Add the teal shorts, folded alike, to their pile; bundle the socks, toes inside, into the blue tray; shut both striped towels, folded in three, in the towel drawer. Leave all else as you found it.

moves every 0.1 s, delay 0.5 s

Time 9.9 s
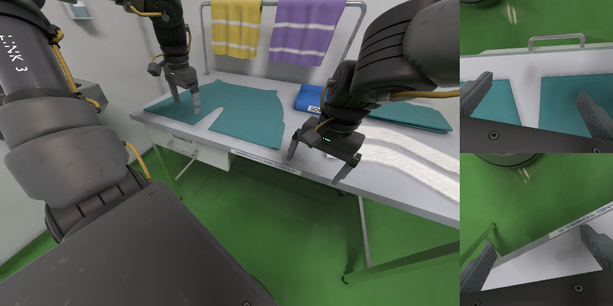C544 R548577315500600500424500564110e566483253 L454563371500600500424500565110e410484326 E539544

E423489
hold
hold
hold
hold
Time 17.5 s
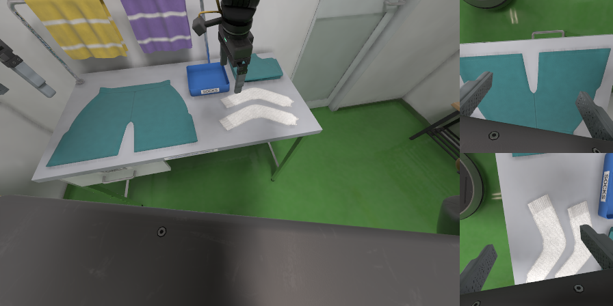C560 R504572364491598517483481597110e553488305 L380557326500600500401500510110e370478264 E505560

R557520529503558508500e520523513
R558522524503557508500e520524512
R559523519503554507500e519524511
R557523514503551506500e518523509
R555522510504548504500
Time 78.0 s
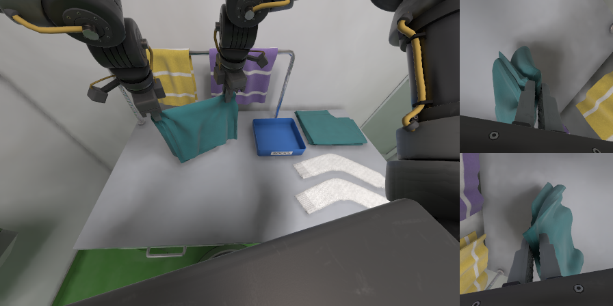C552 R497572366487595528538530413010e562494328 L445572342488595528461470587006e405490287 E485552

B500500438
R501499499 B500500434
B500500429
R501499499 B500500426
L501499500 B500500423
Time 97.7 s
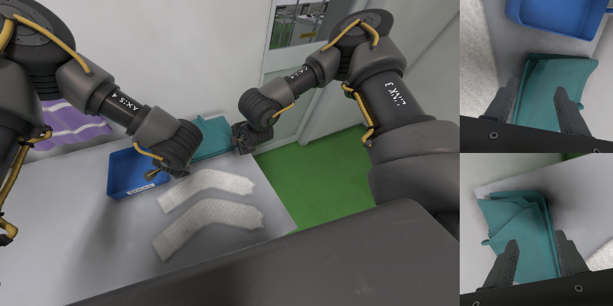C552 R506614354478583551532556423048e567524341 L452615332479583551468444577048e427514306 E485552

hold
hold
hold
hold
hold
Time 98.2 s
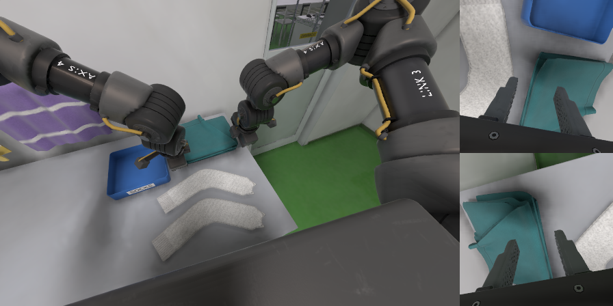C552 R507608352484591539535543416048e570517339 L454609330484591539466458584048e418508303 E485552

R492500507500500500495e493497500 L498500500498504500500
R483500515501500501487 L496500500496508501500
R472500524 L493501500494511502500
R467502529502500501493 L491501500493514502500
R464502532 L491501500493516502500e481499494
R465503532503500501492 L491501500493516502500
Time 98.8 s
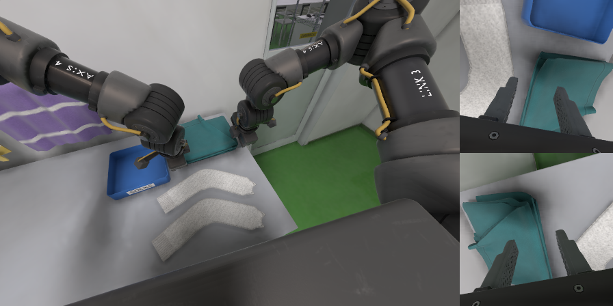C552 R507608352484591539535542416051e569517339 L454609330484591539466458584048e417508303 E485552

R466503531503500501500 L491501500492516503500
R468503530503500501493 L490500500492516503500
R468504529502500501500 L490500500492516502500
R469504528503500502494e472510499 L490501501493516502500
R471505527e472510498 L490501501493516502500
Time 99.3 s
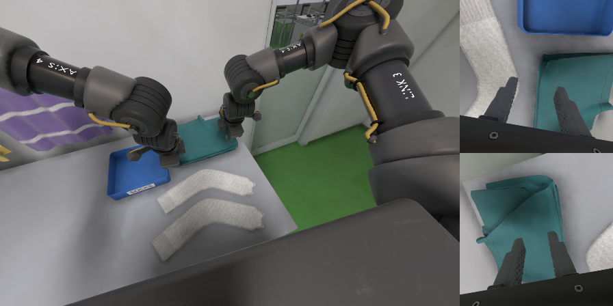C552 R495609363483590541534544417031e561520340 L451609330488594533484465592048e410509301 E485552

R473505527503500501500e472510497 L490501501493517502500
R473506525 L490501501493517502500
R472507524502500501500 L489501502494518501500
R472507523502500501500 L489502503494518500500
R473509522503500501497 L489502503495518500500
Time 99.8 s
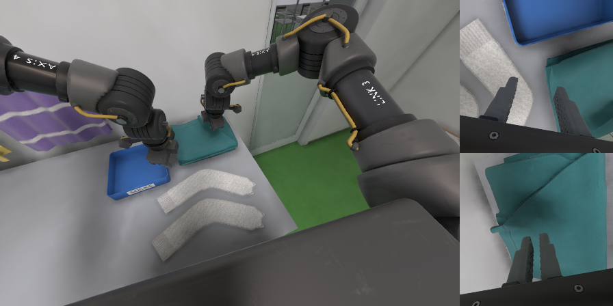C552 R477612379482588544533548419010e544526340 L445610330492597523514479597048e402509299 E485552

R474510521 L489503503495518500500
R477512521502500501490 L489503503495518500500e494500497
R480513522502500501500 L489503504494518500500
R483515522502500501500 L489503505494519500500
R489519522502500501500 L489504506494519500500
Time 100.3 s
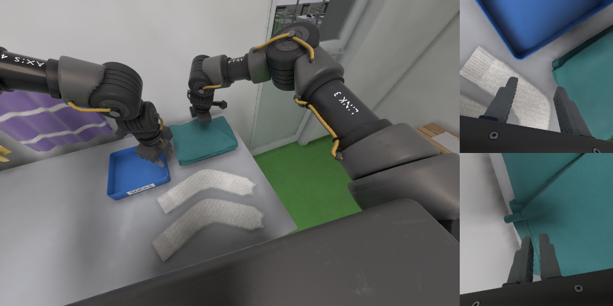C552 R465615391481586546533550420010e532532339 L441610331495599515540489591048e397510297 E485552

R494521521 L490505507495518499500
R500522518 L492505507496514499500
R502519513 L495504506497510499500
R502512508
hold
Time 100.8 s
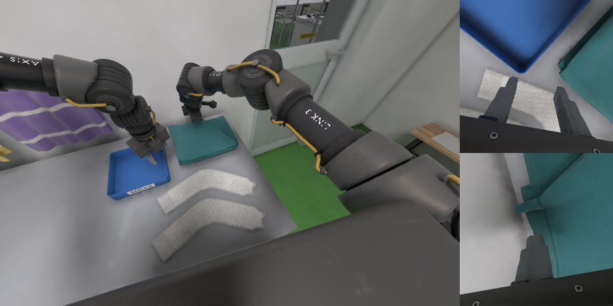C552 R455621401480585549532553421000e517543334 L435612333498600506566497575048e395511296 E485552

L500499499500500500500
hold
hold
R503501501
R506502502
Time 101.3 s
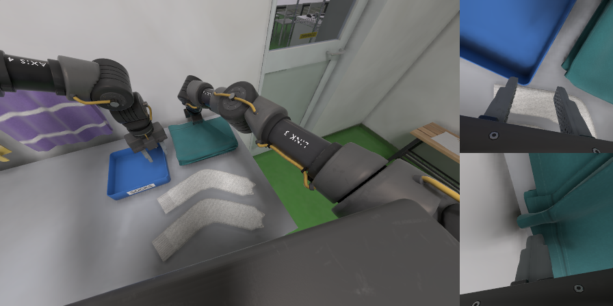C552 R454630409479584549532554422000e508556328 L432614336500600500581500559048e395513297 E485552

R508502503
R508503503501500500500
R508503503
R508503503 L500500500
R508502504
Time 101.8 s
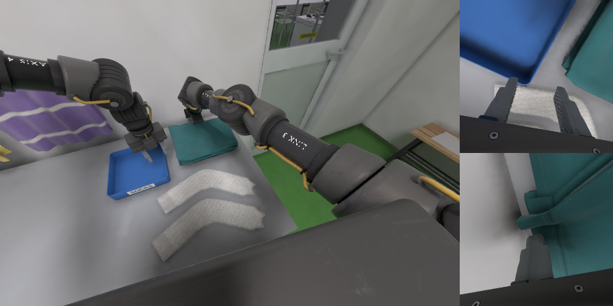C552 R454630409479584550532554422000e508557328 L432614336500600500581500559048e395513297 E485552

R508502503
R509502503
R509502503
R508502503
R508502504
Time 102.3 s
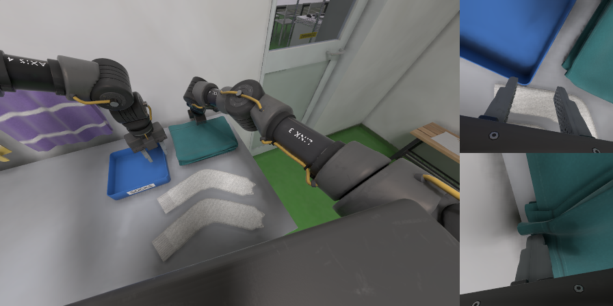C552 R458632411479584551532555423000e513556331 L432614336500600500581500559048e395513297 E485552

R508502504
R507502503
hold
R502500500
hold
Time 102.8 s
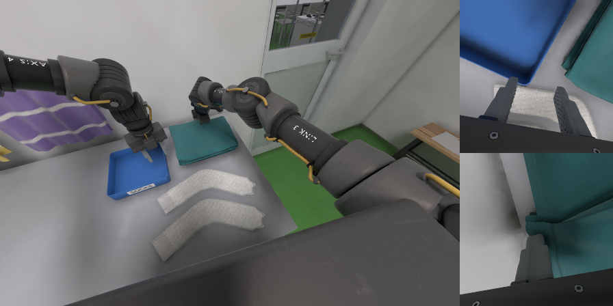C552 R462633412479584551532555423000e516555333 L432614336500600500581500559048e395513297 E485552

hold
hold
hold
R501502501
R502505501
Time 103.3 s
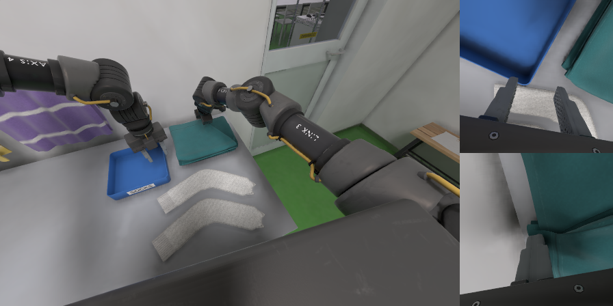C552 R464633413479584551532555423000e519555334 L432614336500600500581500559048e395513297 E485552

R503506501
R504506501500501500500
R503504501
hold
hold
R502492499500500500510
